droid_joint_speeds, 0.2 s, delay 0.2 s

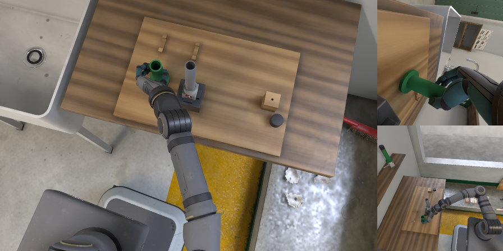R joints 78 83 87 114 -65 22 -90, 563 23 99, 83 3 -56, -4 100 0, 27, tips 13 19 105, 20 58 105, 6 58 105. Torso joints 540. Base. Camera 259 -181 961, 22 8 -97, 35 -94 0

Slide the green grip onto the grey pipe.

[0.01, -0.24, 0.49, -0.15, 0.15, 0.36, 0.29, 0.85, 0.000, 0.000, 0.000, 0.000, 0.000, 0.000, 0.000, 0.000, 0.000, 0.002, 0.000, 0.000, 0.00]
